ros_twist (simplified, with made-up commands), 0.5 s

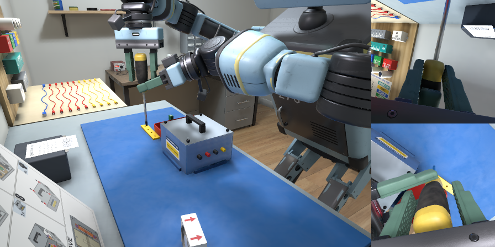R 589 -136 226, 1 2 -100, 78 -63 -1, 50. L 586 -133 201, 71 -58 -39, 63 78 0, 26. Base. Camera 779 472 365, -42 -81 -40, -88 47 -1

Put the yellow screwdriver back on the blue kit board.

right_twist: {linear: {x: 0.001, y: -0.001, z: 0.011}, angular: {x: 0.00, y: 0.00, z: 0.00}}
right_gripper: {position: 0.070}
left_twist: {linear: {x: 0.000, y: 0.000, z: 0.000}, angular: {x: 0.00, y: 0.00, z: 0.00}}
left_gripper: {position: 0.000}
cmd_vel: {linear: {x: 0.000, y: 0.000}, angular: {z: 0.000}}
